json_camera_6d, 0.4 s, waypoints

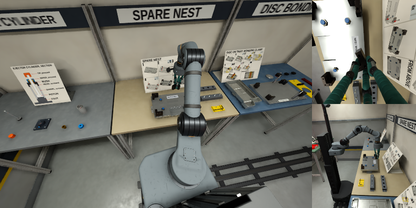R 174 -152 933, -1 62 79, -75 -53 40, 24. Base. Head -17 52. Camera 785, 0 -62 -78
{"arm": {"position": [0.174, -0.152, 0.933], "rotation": [-0.663, 0.586, -0.466, -0.749, -0.525, 0.404], "gripper": 0.024}, "base": [0.000, 0.000, 0.000], "head": [-0.291, 0.901]}

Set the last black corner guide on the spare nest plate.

{"arm": {"position": [0.280, -0.147, 0.953], "rotation": [-0.871, 0.386, -0.304, -0.492, -0.687, 0.535], "gripper": 0.000}, "base": [0.000, 0.000, 0.000], "head": [-0.291, 0.901]}
